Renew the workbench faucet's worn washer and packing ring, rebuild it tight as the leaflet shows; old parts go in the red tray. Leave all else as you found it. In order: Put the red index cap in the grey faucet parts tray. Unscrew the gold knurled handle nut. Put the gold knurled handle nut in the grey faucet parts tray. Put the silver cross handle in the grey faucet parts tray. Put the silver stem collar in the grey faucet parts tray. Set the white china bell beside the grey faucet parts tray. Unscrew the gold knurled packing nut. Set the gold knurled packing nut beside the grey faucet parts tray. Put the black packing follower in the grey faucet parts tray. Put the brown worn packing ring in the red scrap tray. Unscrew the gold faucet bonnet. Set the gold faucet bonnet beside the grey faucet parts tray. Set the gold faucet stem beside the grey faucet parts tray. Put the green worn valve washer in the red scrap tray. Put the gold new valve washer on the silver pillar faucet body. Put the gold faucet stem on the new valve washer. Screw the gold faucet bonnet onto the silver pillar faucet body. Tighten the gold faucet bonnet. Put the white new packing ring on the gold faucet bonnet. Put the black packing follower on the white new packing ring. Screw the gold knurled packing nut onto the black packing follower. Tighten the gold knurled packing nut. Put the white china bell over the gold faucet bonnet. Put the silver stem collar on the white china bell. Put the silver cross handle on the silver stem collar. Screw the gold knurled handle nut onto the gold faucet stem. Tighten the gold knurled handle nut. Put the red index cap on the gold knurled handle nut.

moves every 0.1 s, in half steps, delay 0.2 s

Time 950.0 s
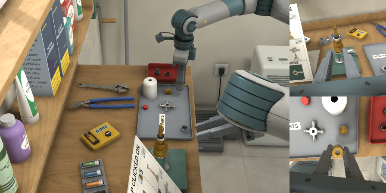C540 R528727535500600500526500597029e605659575 L532700445409542504504500600026e547625389

R474410377500492500500
R472416371500492500500
R470420369500490500500e431454414
R471424367500490500500e429456406
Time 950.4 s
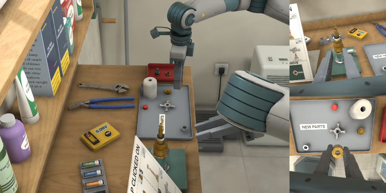C540 R524712518500600500522500598029e596652566 L532700445409542504504500600026e547625389

R469426365500490500500e434454400
R469430363500492500500
R469434363500492502500
R469438361500492502500
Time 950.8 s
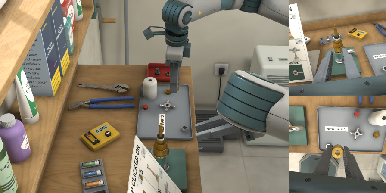C540 R519701497500600500516500599029e585644552 L532700445409542504504500600026e547625389

R469440359500490502500
R469446357
R469454357500492500500
R469464359500492502500
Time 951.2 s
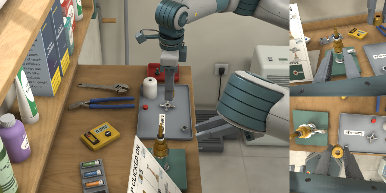C540 R513691475500600500512500599029e576638534 L532700445409542504504500600026e547625389

R471480367500490502500
R478504394500492502500
R484528424500492502500
R491544459
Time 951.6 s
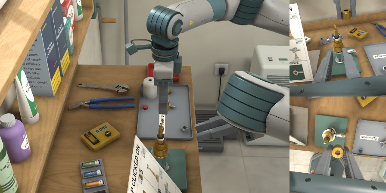C540 R508686453501600500507500600029e569634513 L532700444409542504504500600026e547625389

R497548482
R500536494
hold
hold
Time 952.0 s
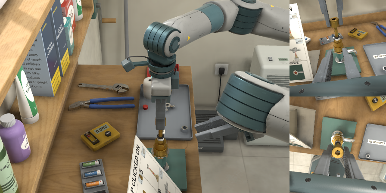C540 R506693446500600501504499600029e567637504 L532700444409542504504500600026e547625389

hold
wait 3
R504498502
hold
hold
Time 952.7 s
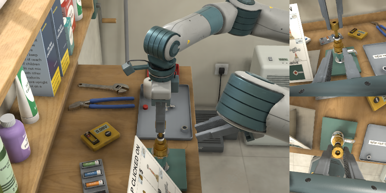C540 R506694446500600500504500600029e566639505 L532700444409542504504500600026e547625389

hold
R504498500
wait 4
R502500500
R502504500
R502508500
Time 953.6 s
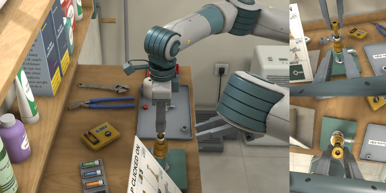C540 R506695446500600500504500600029e566639505 L532700444409542504504500600026e547625389

R504510500
R504510500
R504512500
R502512500
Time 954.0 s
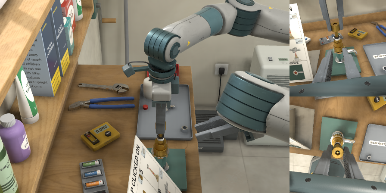C540 R506696446500600500504500600029e566640505 L532700444409542504504500600026e547625389

R502512500
R502512500
R502512500
R504512500
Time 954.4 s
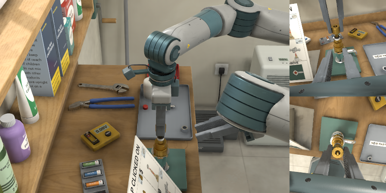C540 R506698446500600500504500600029e566641506 L532700444409542504504500600026e547625389

R504512500
R502512500
R502512500
R502512500
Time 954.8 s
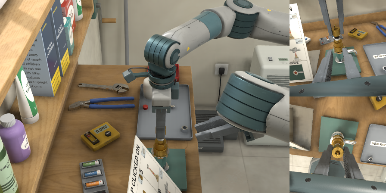C540 R506701446500600500504500600029e566642506 L532700444409542504504500600026e547625389

R502512500
R502512500
R502512500
R504512500
